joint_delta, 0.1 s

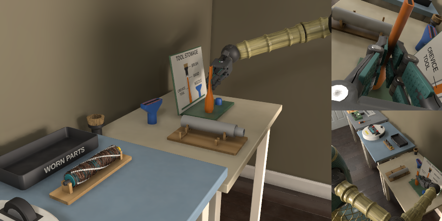R joints 86 76 76 93 162 59 -98, 712 -397 896, 14 92 -37, 99 -15 1, 9. Torso joints 597. Camera 421 852 1230, 35 -87 -34, -93 -37 -1

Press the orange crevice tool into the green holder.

R483491495488505493476492
